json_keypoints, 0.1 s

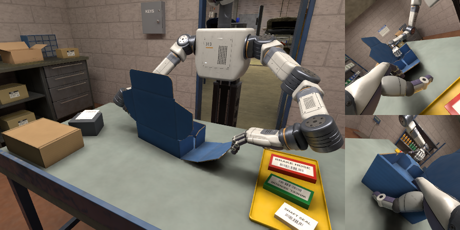R 576 -102 5, 4 30 -95, 1 95 30, 1, tips 86 17 101, 19 32 98, 6 34 96, -9 32 92, -23 41 97. L 605 321 75, -4 -37 -93, 11 92 -37, 45, tips 89 -19 99, 21 -80 126, 4 -78 126, -13 -77 121, -28 -81 109. Base. Camera 1185 427 450, -76 -52 -40, -56 83 -1
{"right": {"points": [571.6, -137.9, 119.0, 576.1, -112.1, 1.4, 576.4, -91.8, 7.8], "thumb": [86.4, 16.8, 101.4], "index": [19.4, 32.1, 97.5], "middle": [5.8, 33.9, 95.7], "ring": [-9.2, 31.9, 91.7], "little": [-22.5, 41.1, 96.6]}, "left": {"points": [610.5, 365.6, 186.0, 609.0, 351.2, 62.5, 601.8, 291.2, 86.8], "thumb": [88.8, -18.6, 99.5], "index": [20.6, -79.5, 125.8], "middle": [3.5, -77.9, 125.6], "ring": [-12.5, -77.3, 121.4], "little": [-27.6, -80.6, 109.2]}, "base": [0.0, 0.0, 0.000]}

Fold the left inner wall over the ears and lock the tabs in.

{"right": {"points": [569.9, -142.7, 88.2, 571.0, -112.1, -28.3, 571.5, -93.1, -21.5], "thumb": [81.0, 16.6, 106.1], "index": [18.5, 29.8, 95.2], "ring": [-9.0, 32.3, 91.8], "little": [-19.9, 41.9, 96.6]}, "left": {"points": [612.1, 352.1, 164.0, 610.7, 337.6, 40.6, 603.5, 277.8, 64.8], "thumb": [88.8, -18.8, 99.5], "index": [20.5, -79.4, 125.8], "middle": [3.5, -78.0, 125.6], "ring": [-12.5, -78.0, 122.0], "little": [-27.5, -80.4, 109.2]}, "base": [0.0, 0.1, 0.000]}
